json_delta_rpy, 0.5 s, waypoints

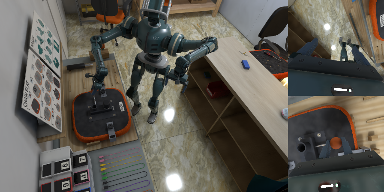R 621 -194 169, 31 -32 -90, -72 -70 0, 34. L 449 367 385, 0 0 -100, 0 -100 0, 110. Base. Camera 1273 504 1277, -57 -24 -78, -47 88 7

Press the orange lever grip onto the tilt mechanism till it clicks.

{"right": {"position": {"x": 3.9, "y": 5.3, "z": -5.9}, "rotation": {"roll": 0.2, "pitch": 0.1, "yaw": 0.3}, "grip": 0.01}, "left": {"position": {"x": -0.1, "y": -0.4, "z": 0.2}}, "base": {"forward": 0.1, "left": 0.1, "turn_left": 0.0}}
